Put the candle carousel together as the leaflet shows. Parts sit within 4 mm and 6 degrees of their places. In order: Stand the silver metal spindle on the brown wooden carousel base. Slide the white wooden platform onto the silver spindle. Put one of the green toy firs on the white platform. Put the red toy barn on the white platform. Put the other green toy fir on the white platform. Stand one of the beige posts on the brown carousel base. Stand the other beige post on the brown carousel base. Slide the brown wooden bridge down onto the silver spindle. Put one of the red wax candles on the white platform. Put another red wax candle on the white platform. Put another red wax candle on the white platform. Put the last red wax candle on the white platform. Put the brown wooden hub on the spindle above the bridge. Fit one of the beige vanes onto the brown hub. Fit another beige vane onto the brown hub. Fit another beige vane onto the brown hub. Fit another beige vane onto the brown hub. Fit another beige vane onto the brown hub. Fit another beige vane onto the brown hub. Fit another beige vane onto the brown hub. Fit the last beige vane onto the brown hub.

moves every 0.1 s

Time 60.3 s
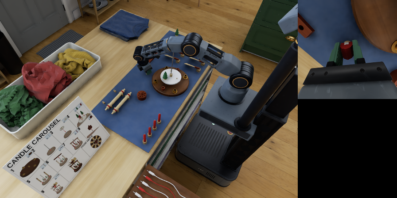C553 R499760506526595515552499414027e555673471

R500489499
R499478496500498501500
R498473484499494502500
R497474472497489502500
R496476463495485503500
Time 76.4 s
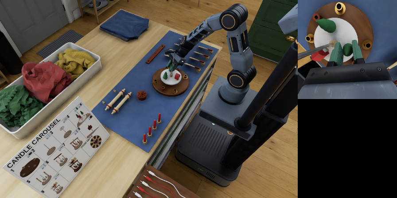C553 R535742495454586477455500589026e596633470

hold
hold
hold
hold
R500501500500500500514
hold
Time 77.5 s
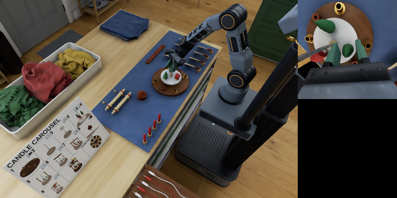C553 R535743495454586477455500589040e595633471

hold
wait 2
R505491503
R510482505
R513477506
R513476507500501499500
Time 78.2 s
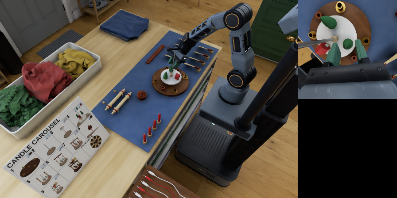C553 R538736497454586477455500589040e600630468

R511476508499504497500
R509478509499508495500
R505483508499512493500
R501489507498515491500
R499492507497515490500
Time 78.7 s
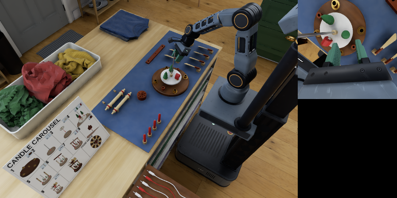C553 R542726501460590483472506596040e606627462

R499492507497515490500
R500492506496516491500
R500492506496516492500
R499493505495515492500
R498493504494516492500
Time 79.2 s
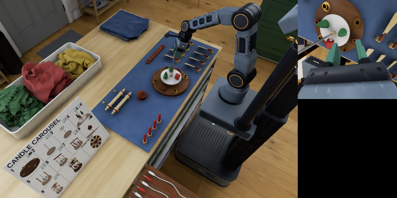C553 R542721505472595486503516599040e606627462

R495493502494516492500
R493493501494515492500
R491494499494515493500
R489496496493516493500
R486496493493516493500
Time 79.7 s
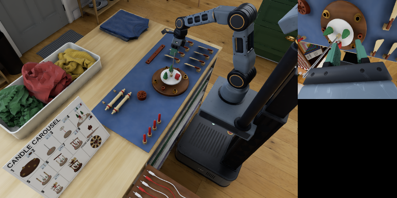C553 R538718505481596481535524591040e602629464

R484496492493516494500
R482497490492515494500
R480498489492515494500
R476499486492515494500
R474499484491516495500
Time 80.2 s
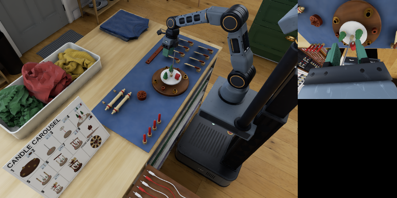C553 R527716499486595472563530572040e594632466

R471500482491516495500
R469500480491515495500
R467501478491514496500
R465502476491515496500
R463503475491515496500
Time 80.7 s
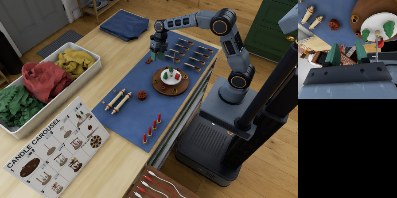C553 R511717489486591462581533548040e583638468

R463505475490515496500
R465507474490516497500
R466508474491516497500
R467510474491516497500
R468513474492516497500
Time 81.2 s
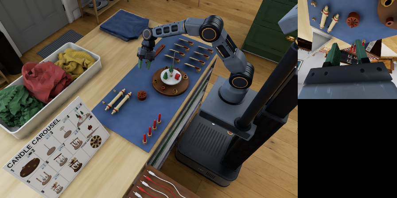C553 R490721473479584450594531512040e572646467

R469515473492516498500
R471516473492516498500
R472519473491516498500
R473522473491517498500
R475525472492517498500
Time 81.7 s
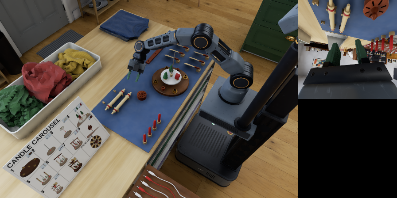C553 R474731458468577446594524478040e562655463

R477526472493516498500
R478529472492516498500
R481529475493515499500
R486524480495512499500
R491517486496509500500
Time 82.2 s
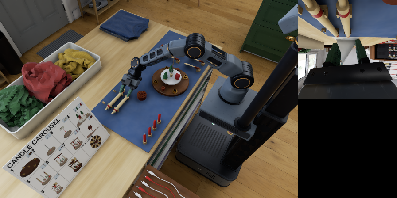C553 R463746444456572447585515450040e555664457

R495509493
R499503499
hold
hold
R496505496500500500492
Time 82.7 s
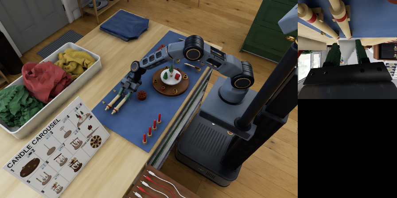C553 R462748442453571447583515446040e554666456

R492511491
R490517488
R489517487
R490515489
R491513490
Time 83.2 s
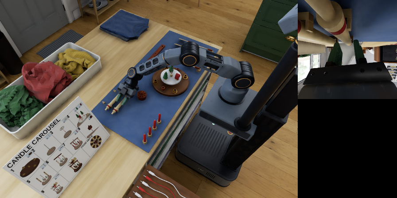C553 R456756436453571447583515446032e550674454

R493510493
R495508494
hold
hold
hold
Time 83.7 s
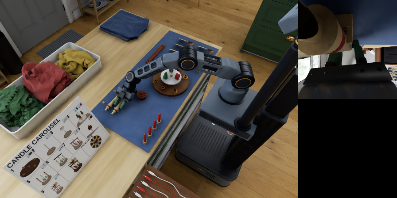C553 R454759433453571447583515446032e548679452

R500500500
R500500500500500500468
hold
hold
hold
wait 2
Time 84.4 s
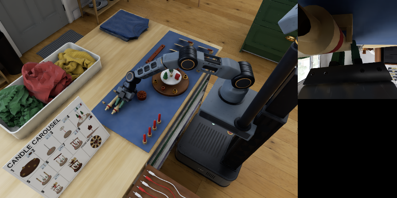C553 R454759433453571447583515446019e548679452

hold
hold
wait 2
R500489500
R502478502
R510472508503497500500
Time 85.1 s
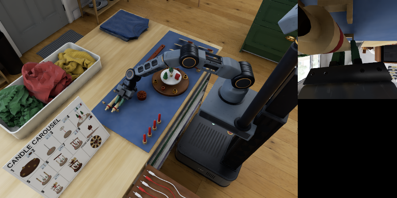C553 R454755434453571447583515446019e549675452

R519471515505492500500
R529473523507488500500
R537476530509486500500
R540477532510484501500
R539477532510483502500
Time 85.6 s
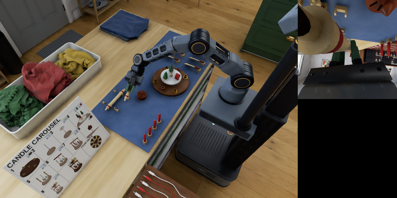C553 R471740446463577448592523468019e559657457

R539478532510484503500
R539478532510484503500
R537479531510484503500
R536480531510484504500
R534482530510484505500
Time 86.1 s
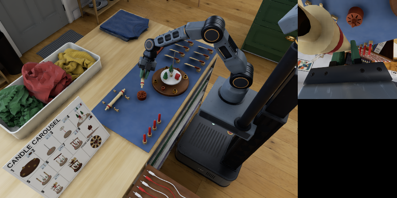C553 R493727465472585455594534505019e574643462

R532483530510484505500
R529485529510485506500
R528486529510485506500
R527487529510485506500
R525488529510486507500
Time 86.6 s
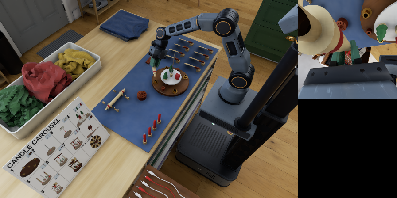C553 R509719481473589463583540538019e586635463

R522490528511486508500
R520491527511487508500
R519493526511487508500
R517494526511488509500
R515495526511488509500
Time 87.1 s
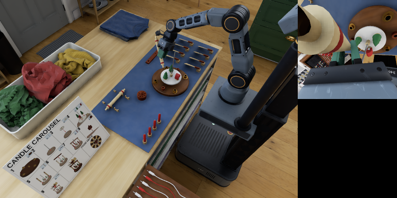C553 R519715495466590474563542565019e596631464

R514496525511488510500
R513497523511489510500
R514499521510488510500
R514500519510487509500
R514502517510487509500
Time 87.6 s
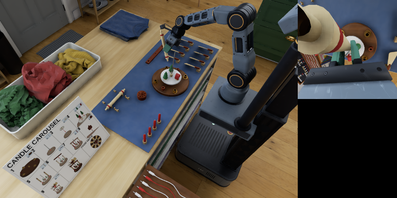C553 R527714507454587483538537585019e602629464

R515504513510487509500
R517506512509487508500
R517507509508486507500
R518508507509485508500
R518509505508485508500
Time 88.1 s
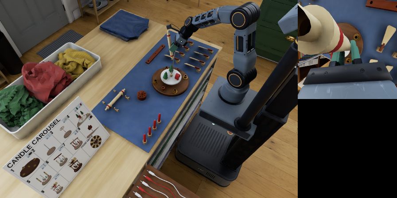C553 R536718512445582483508525596019e606628466

R519511504508485508500
R519513502507484508500
R520513499507484507500
R521515498507484507500
R521516496506484508500
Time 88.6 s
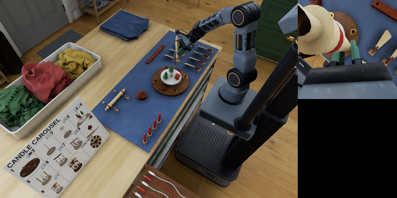C553 R546724512440576477479513597019e608629470

R521517495505485508500
R520516494505486507500
R516513494504488505500
R511509496503491504500
R506505498
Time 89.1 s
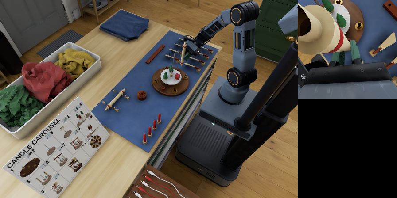C553 R556732509437571468455501589019e609631476

R502502499500499501500
hold
hold
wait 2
R492502497
R485504493
